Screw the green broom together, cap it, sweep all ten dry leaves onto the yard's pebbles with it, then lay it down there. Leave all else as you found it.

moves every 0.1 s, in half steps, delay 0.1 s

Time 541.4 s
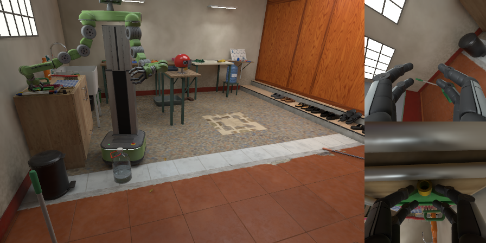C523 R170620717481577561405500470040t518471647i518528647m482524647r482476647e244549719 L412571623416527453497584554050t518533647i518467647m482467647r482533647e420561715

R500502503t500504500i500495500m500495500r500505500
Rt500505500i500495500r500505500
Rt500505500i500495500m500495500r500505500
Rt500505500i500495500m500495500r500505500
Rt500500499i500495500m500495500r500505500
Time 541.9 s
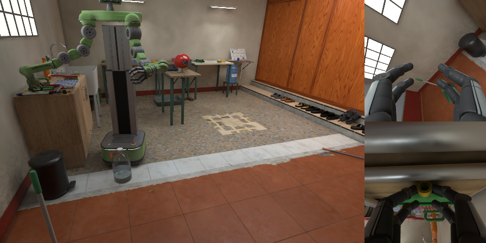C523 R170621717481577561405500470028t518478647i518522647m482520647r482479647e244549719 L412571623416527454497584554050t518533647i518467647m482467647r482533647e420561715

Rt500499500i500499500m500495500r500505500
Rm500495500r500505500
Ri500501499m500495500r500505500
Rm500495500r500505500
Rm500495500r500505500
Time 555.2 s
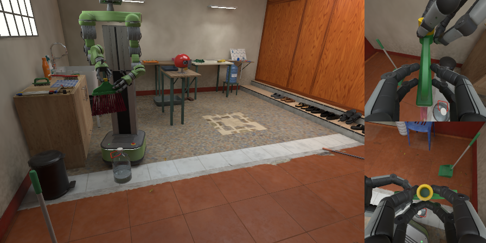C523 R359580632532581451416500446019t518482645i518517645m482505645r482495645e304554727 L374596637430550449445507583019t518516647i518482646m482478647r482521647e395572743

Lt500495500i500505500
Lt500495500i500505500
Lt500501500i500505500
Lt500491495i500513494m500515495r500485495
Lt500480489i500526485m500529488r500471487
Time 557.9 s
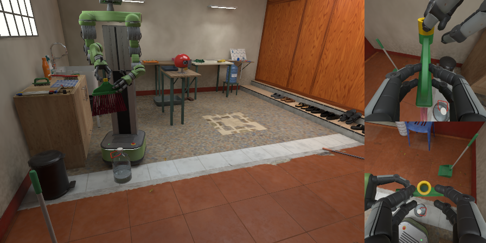C523 R357576635532581451416500445037t518473646i518527646m482526646r482474646e303553729 L374597637430550449445507583006t518510646i518489646m482480646r482519646e395572743

R419476511513480512500
R394490503518474516500
R376498497520470517500t500505500i500496500m500496500r500504500e477478466 Le500498500
R366504498520468517500
R363508503517470517500i500496500
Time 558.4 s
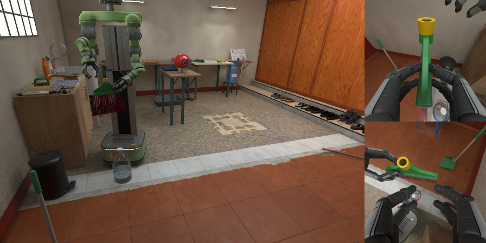C523 R333572637531590468429499429033t518476647i518525646m482524646r482475646e299548726 L374597637430550449445507583006t518510646i518489646m482480646r482519646e395572743

R362510507514472518500t500504499i500494499m500494499r500507499
R361508511512472518500t500500501i500499500m500499500r500501500
R363508515510472517500t500499500
R366510519510474514500m500502501
R366512522508476513500i500501501
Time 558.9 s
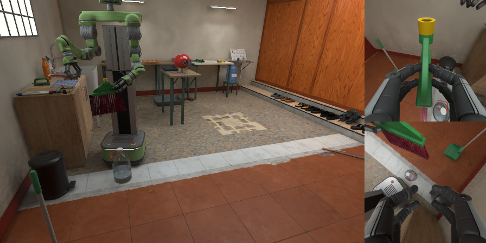C523 R298575639524596485449499414027t518478647i518521646m482521646r482479646e291542721 L374597637430550449445507583006t518510646i518489646m482480646r482519646e395571743

R364512525507476515500
R366514529507476515500
R368512533505476513500
R370514537503476512500
R371516543503476512500
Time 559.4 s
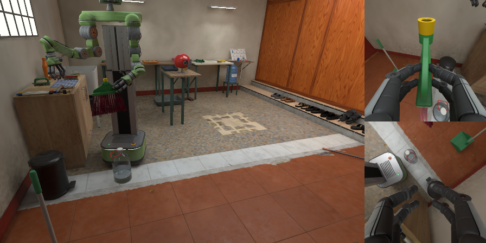C523 R263579646516599495469500405028t518478646i518522647m482522647r482479646e281540718 L373597637430550449445507583006t518510646i518489646m482480646r482519646e395571743

R373516547503476512500
R373514550502476511500e462500502
R376516553500476510500e461494506
R379518559501476508500e461494509
R382520565501476508500e460508511
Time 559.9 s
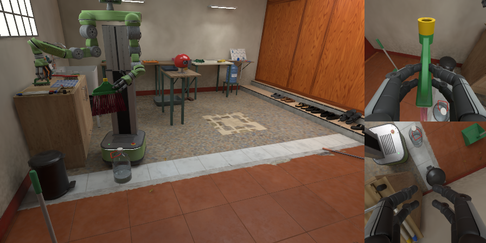C523 R231583658509600499490499401028t518478646i518522647m482522647r482479646e271540719 L373597637430550449445507583006t518510646i518489646m482480646r482519646e395571743

R384520572500476510500 Li500535477r500466482e502516494
R386522576500476510500
R391520580500476507500
R397522586501476506500
R404522593499476504500
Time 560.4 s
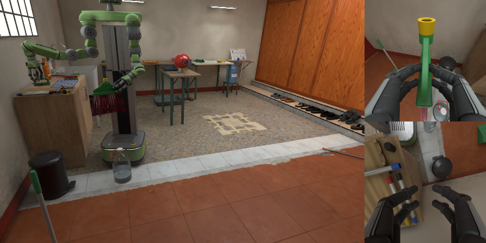C523 R202589676503600500511500401028t518478646i518522647m482522647r482479646e260544722 L373596637430550449445507583006t518510646i518489646m482480646r482519646e395572743

R409522600498476506500
R417522598499478504500
R426520590501480506500
R443516570499484504500
R462510549500488503500
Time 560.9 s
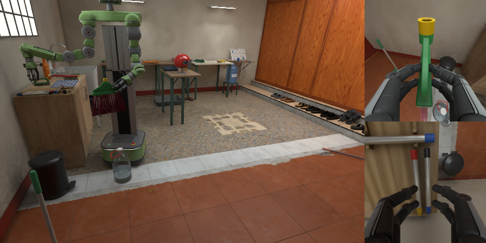C523 R180595700501600500530500405028t518478646i518522647m482522647r482479646e249548729 L373596637430550449445507583006t518510646i518489646m482480646r482519646e395572743

R480506528
R493500513500498503500
hold
hold
hold
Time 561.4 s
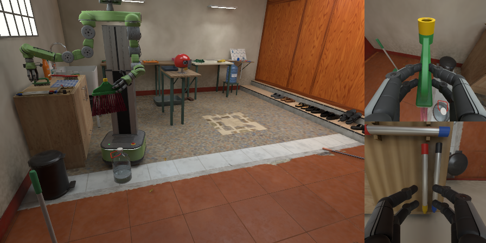C523 R176596704500600500534500406028t518478646i518522647m482522647r482479646e246549732 L373597637430550449445507583006t518510646i518489646m482480646r482519646e395572743

hold
R500500503
R499500502
hold
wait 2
R497508500t500501500i500497499m500498499r500501500
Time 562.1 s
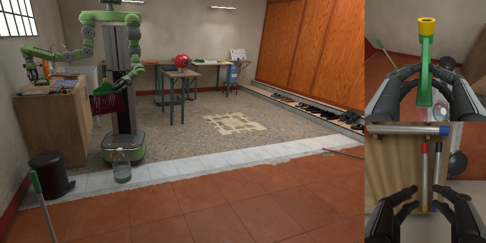C523 R176596704500600500534500406028t518478646i518522647m482522647r482479646e246549732 L373597637430550449445507583006t518510646i518489646m482480646r482519646e395572743

R490524500t500506498i500490497m500490497r500509497
R482544497t500501500i500497500m500497500r500502500
R475562494500502500500t500506499i500491498m500491498r500508498
R469572492t500499501i500504501m500504501r500497501
R470572493499502502500i500504501m500504501r500497501
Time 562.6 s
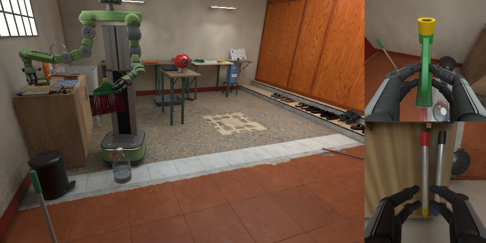C523 R171607703501600500533500406016t518483645i518515645m482515645r482485645e243551731 L373597637430550449445507583006t518510646i518489646m482480646r482519646e395572743

R476564495499502502500
R485552497
R493540500
R500530503
R503520502
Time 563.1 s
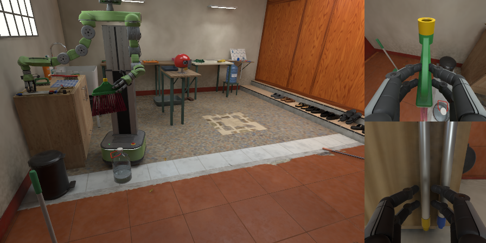C523 R166621702501600500533500405023t518481646i518520646m482520646r482481646e238552729 L373597637430550449445507583006t518510646i518489646m482480646r482519646e395572743

R502512501
hold
hold
hold
Rt500504500i500495500m500496500r500504500
hold
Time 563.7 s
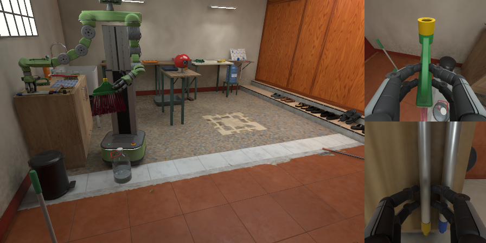C523 R166624702500600500533500405023t518481646i518520646m482519646r482481646e238553729 L373597637430550449445507583006t518510646i518489646m482480646r482519646e395572743

Rt500504500i500495500
R502500504t500504498i500493497m500494498r500506498
Rt500514494i500479490m500480491r500521491
Rt500523488i500467481m500467482r500533482
Rt500525487i500464479m500465480r500536479
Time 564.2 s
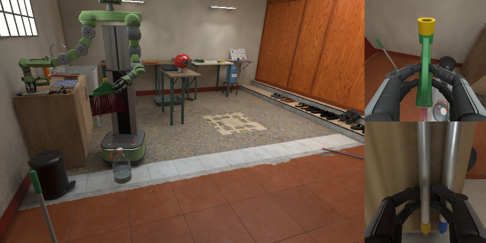C523 R166624702500600500533500405016t518484646i518516646m482516646r482484646e238553729 L373597637430550449445507583006t518510646i518489646m482480646r482519646e395572743

Ri500465480r500535480
hold
hold
R502490501 L505506506
R502482501 L511518513500498500500
R502466501 L519536521502494501500
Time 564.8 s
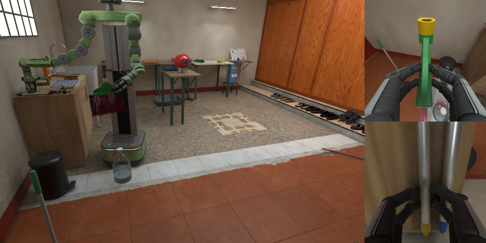C523 R166623702500600500532500405015t518485645i518515646m482515645r482484646e238553729 L374598638430550449444507583006t518510646i518489646m482480646r482519646e395572743

R506452502 L527552527500492503500
R521442498 L534566534500490503500t500476487i500535476m500536481r500466483
R539442494500502500500 L538574540502490504500
R567446486e552516503 L540578541502488504500
R591452479e566522503 L539578538500488503500
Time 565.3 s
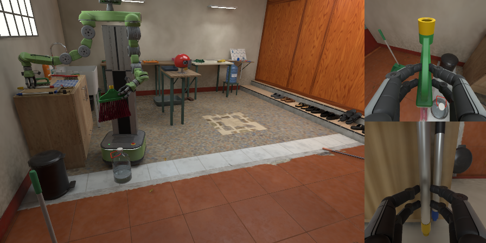C523 R171611701499600500532500405015t518485645i518515646m482515645r482484646e242552729 L381613645433550445438504579006t518510646i518489646m482480646r482519646e393574750

R611456476501502498500e579518507 L538578540502488501500e491512523
R617458473e580510508 L538578540502488501500e493512517
R621462471501502496500 L538578540503488502500e493512513
R621464469501502496500 L538576540503488502500
R620470466500504493500 L533570536502490501500
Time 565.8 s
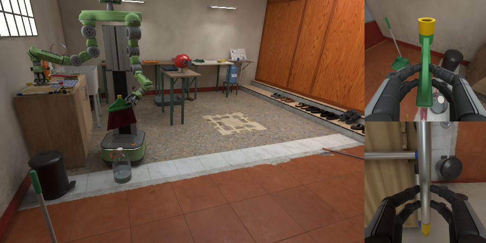C523 R200600694499600500530500405015t518485645i518515646m482515645r482485646e262557732 L391634655438550439430501572006t518510646i518489646m482480646r482519646e391577755

R621474461501504491500 L529562531502490501500
R619478457503502490500 L523544524
R620480456504502488500 L514526515500496500500
R619480455502502487500 L507510507500498500500
R620480456502504487500
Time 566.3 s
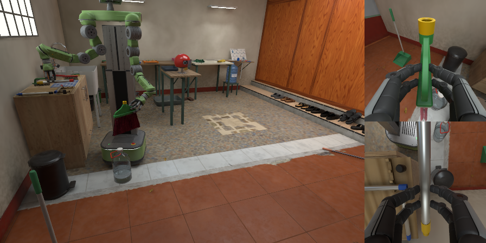C523 R230594683505600502528501404015t518485645i518515646m482515645r482485646e278551735 L397646660442550436426500567006t518510646i518489646m482480645r482519646e392579754

R621482459503504485500e528478503
R621486461504502484500e521488498
R622488467505502476500e517484497 Le501500498
R623492475505502472500e512484497
R624498481506502467500e511494498
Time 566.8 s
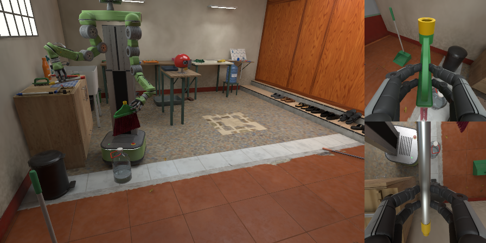C523 R261590673519598505526500403015t518485645i518515646m482515645r482485646e285546736 L397646660442550436426500567006t518510646i518489646m482480645r482519646e392578754

R627502485507502463500e510498497
R627500488508502461500e509498494
R626496489510502463500e507498493 Le501500498
R627496488510502463500e508508489
R628498486509502460500e508520486
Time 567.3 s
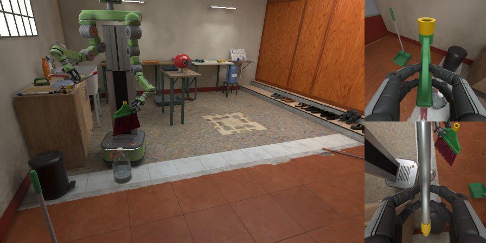C523 R294589669546588512524500403015t518485645i518515646m482515645r482485646e288545735 L397646660442550436426500567006t518510646i518489646m482480645r482519646e392578754

R626500482510502458500e507530480 Le498506503
R627500478510502455500e506528475 Le500498500
R625502474511502454500
R626504472509502453500
R624502471509502453500
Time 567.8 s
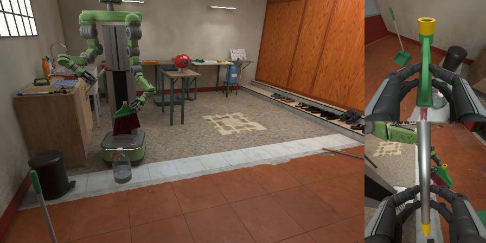C523 R327589664574564519524501403015t518485645i518515646m482515645r482485646e290550730 L397646660442550436426500567006t518510646i518489646m482480645r482519646e391579754

R624502471509502453500
R621504471509502453500
R619504472510504455500
R604504476508504461500
R588506480507504470500
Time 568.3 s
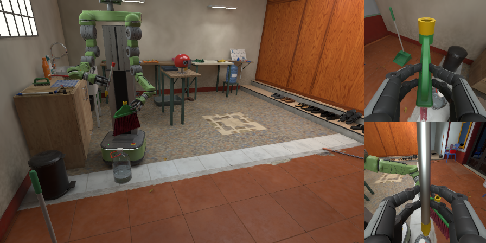C523 R358589656593529523524501403015t518485645i518515646m482515645r482485646e294557719 L397646660442550436426500567006t518510646i518489646m482480645r482519646e391579754

R570508484505504476500
R557508486503502482500
R547510489503502485500
R545510488502502487500
R546510491502502487500
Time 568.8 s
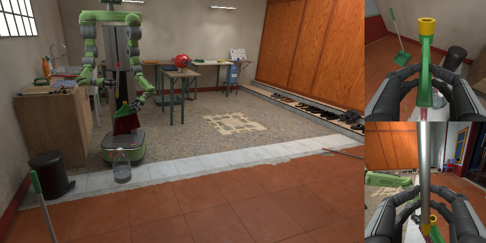C523 R375591652597511523523500403015t518485645i518515645m482515645r482485646e300559711 L397646660442550436426500567006t518510646i518489646m482480645r482519646e391579754

R544508490501502488500
R540508492503502490500
R535504493501500491500
R524502497502500494500
R516502499501502496500
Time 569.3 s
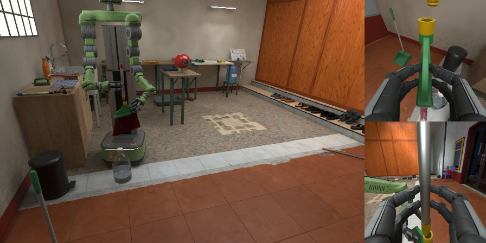C523 R385593650597501523523500403015t518485645i518515645m482515645r482485646e305558703 L397646660442550436426500567006t518510646i518489646m482480645r482519646e391579754

hold
hold
hold
hold
hold
R496498502
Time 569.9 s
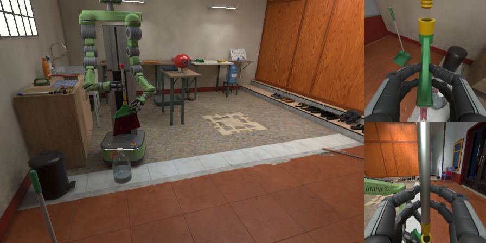C523 R387593649598500522522500402015t518485645i518515645m482515645r482485646e306558702 L397646660442550436426500567006t518510646i518489646m482480645r482519646e391579754

hold
hold
hold
R497502500
R496508499
R496514499
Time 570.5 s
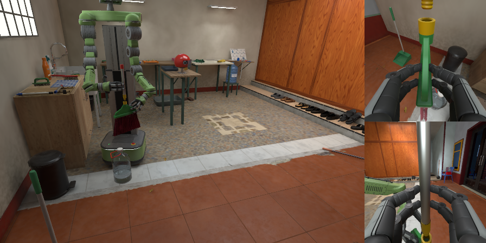C523 R386594649598500522522500402015t518485645i518515645m482515645r482485646e306558702 L397646660442550436426500567006t518510646i518489646m482480645r482519646e391579754

R497518500i500466481r500535479
R499516502
R498512503
R499508504500506500500
R499502504500516500500
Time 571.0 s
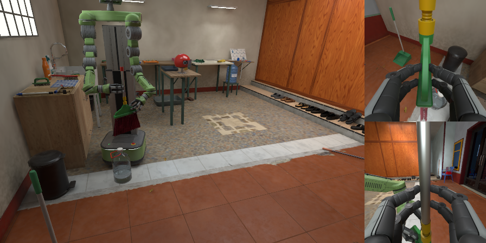C523 R386598649598500522522500402015t518485645i518515646m482515645r482485645e307558699 L397646660442550436426500567006t518510646i518489646m482480645r482519646e391579754

R497500508500530500500
R497498510500544500500
R496498512498550499500
R496498512498552499500
R499498509498552499500
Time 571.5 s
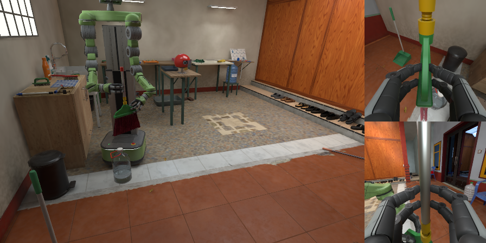C523 R386598649599500490490500401015t518485645i518516646m482515645r482485645e302566720 L397646660442550436426500567006t518510646i518489646m482480645r482519646e391579754

R501498508498552499500
R501498508500552497500
R500498507498552499500
R500498507498550499500
R500498507500544500500
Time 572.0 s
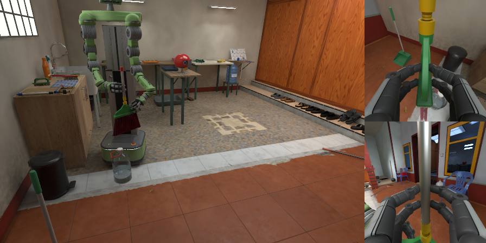C523 R386598650585500447447500415015t518485645i518516646m482515645r482484645e296570743 L397646660442550436426500567006t518511646i518489646m482480645r482519646e392579754

R500496507502528501500
R499494504500514500500
R499492502
R500490500
R499490502
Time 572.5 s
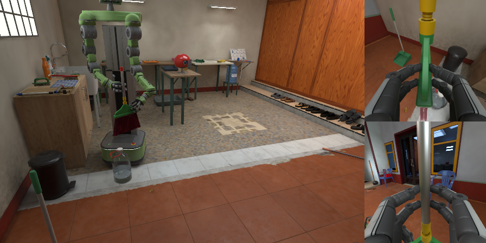C523 R386598650574500433433500426015t518485645i518515646m482515645r482485645e293574749 L397646660442550436426500567006t518511646i518489645m482480645r482519646e392579754

hold
hold
hold
R499498502
hold
hold
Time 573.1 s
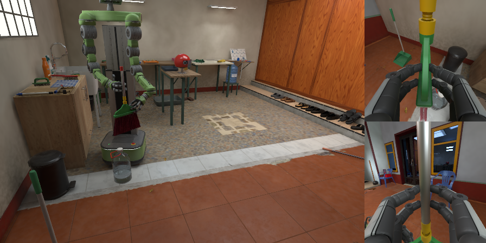C523 R386597650574500433433500426015t518485645i518515646m482515645r482485645e293574749 L397646660442550436426500567006t518511646i518489645m482480645r482519646e392579754

hold
Rt500521490i500470485m500470484r500530483
Rt500509497i500487495m500487495r500514495
Rt500499500i500500501m500500501r500500501
Rt500499500i500501500m500501500r500499500
Rt500499499i500501499m500501499r500499499
Rt500499499i500502499m500502499r500499499
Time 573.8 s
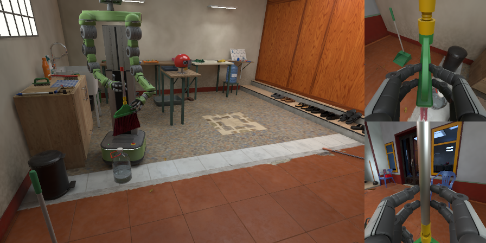C523 R386597650574499433433500426019t518482646i518518646m482517646r482482646e293574749 L397646660442550436426500567006t518510646i518489645m482480645r482519646e392579754

Rt500496500i500504500m500504500r500496500
Rt500493501i500507501m500507501r500493501
Rt500495501r500495501
Rt500497501
Rt500498500i500502500m500502500r500498500
